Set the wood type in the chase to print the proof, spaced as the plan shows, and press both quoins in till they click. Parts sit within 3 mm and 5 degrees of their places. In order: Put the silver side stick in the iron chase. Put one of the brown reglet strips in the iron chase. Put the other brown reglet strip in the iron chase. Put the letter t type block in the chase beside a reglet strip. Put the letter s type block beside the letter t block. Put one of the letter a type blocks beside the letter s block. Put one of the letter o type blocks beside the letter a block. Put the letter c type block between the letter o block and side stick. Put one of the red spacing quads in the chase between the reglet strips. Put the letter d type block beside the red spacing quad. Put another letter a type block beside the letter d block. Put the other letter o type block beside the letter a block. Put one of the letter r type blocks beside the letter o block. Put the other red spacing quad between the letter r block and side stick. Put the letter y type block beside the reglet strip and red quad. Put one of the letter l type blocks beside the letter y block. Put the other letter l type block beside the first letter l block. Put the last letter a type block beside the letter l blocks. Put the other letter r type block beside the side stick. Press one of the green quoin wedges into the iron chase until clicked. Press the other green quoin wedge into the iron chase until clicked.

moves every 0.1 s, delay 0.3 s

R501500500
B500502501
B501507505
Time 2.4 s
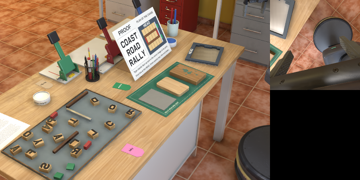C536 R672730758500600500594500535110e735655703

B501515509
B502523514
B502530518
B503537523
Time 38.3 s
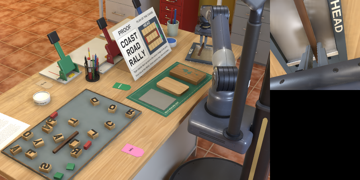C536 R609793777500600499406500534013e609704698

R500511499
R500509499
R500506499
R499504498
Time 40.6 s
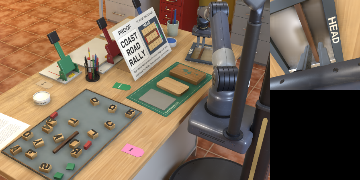C536 R600789768500600500406500534018e605693691

R458493453
R458493453500501501500
R459494454499502501500
R459494454499502500500
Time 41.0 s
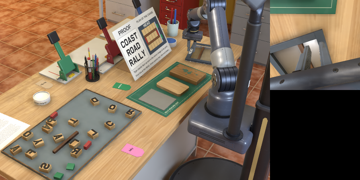C536 R580785745500600500407500537021e597680678

R458494454500502500500
R458494454
R460495455499501501503
R459496454499502501500
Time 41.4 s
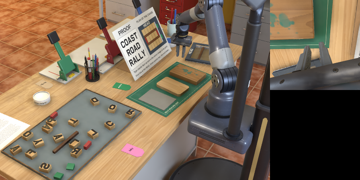C536 R564783727500600500408500540021e589672665

R459497454
R458498454500502500500
R458498454
R458499453499502500500
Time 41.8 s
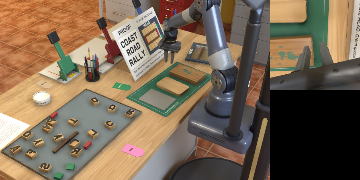C536 R546782707500600500409500542024e583667654

R459499454499502501500
R460500455
R459500454499501501500
R459500455499502500500
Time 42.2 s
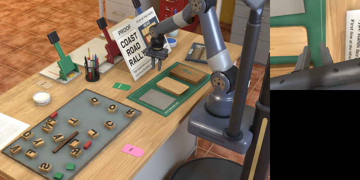C536 R528781687501600500410500545024e576666645

R458501454500502500500
R458502454500502501500
R458502454499502501500
R459502456
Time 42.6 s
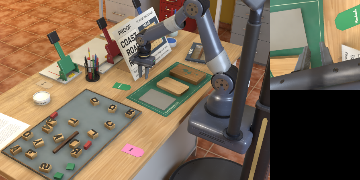C536 R510782666501600500412501547024e568668638

R458502455499501501500
R459502455500502501500
R459503454500502500500
R459504454499502500500
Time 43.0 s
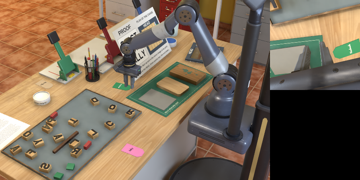C536 R492783646500600500413500549024e557672630

R459504455499502501500
R459503456
R460503456500501501500
R459504455500502501500
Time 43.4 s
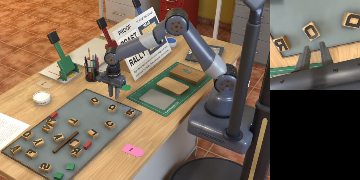C536 R473785626501600500414501552024e545681621

R460504456
R466503462499501500500
R472503468499501500500
R481501479
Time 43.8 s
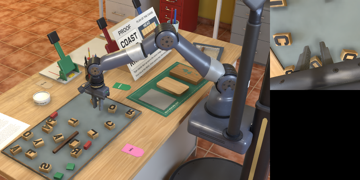C536 R455787606500600500415500553024e534695612

R488500486500501501500
R495499495
R500499499
hold
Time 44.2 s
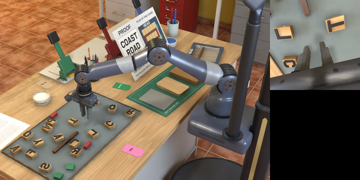C536 R446788595501600500416500555024e527707607

R501499500
hold
B500501500
B500510500
B500525500
